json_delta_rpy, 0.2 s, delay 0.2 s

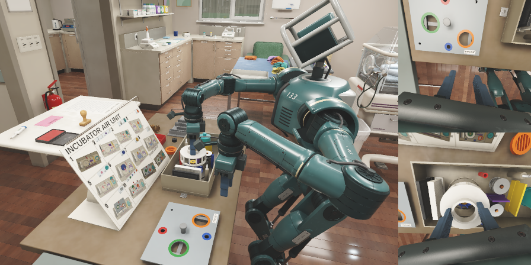R 469 100 130, 0 -1 -100, 11 -99 0, 50. L 343 364 162, 1 0 -100, -28 -96 0, 37. Base. Camera 377 952 630, 7 -89 -45, -100 -9 2

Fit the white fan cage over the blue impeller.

{"right": {"grip": 0.41}, "left": {"position": {"x": -0.7, "y": 1.5, "z": -0.2}}}
